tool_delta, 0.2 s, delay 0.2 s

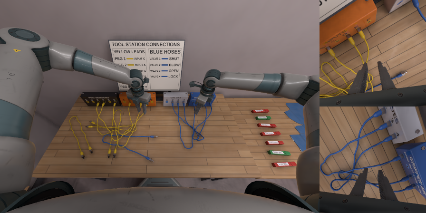R 249 595 427, 0 100 0, 56 0 83, 30. L -116 590 419, 0 100 0, 93 0 -36, 30. Base. Head 0 52. Camera 701, 0 79 61, 100 0 0

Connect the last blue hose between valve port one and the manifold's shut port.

R478461496501500396500 L478532506500500539500 B500500500
